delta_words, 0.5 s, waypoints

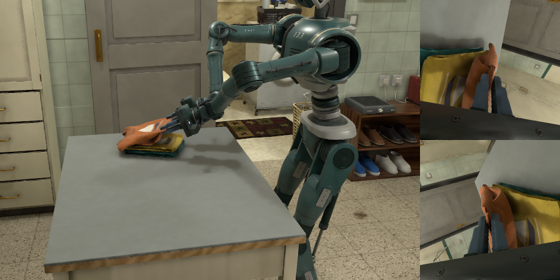R -154 601 1793, -91 41 9, 41 91 -4, 7. L -167 600 1664, -91 41 8, -41 -91 3, 7. Base. Camera 709, 0 36 93, 100 -1 0

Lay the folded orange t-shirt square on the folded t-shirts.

R right 15 down 25 tipright 1 close 3 L right 15 down 24 near 2 cw 1 tipright 1 close 2 B500500500
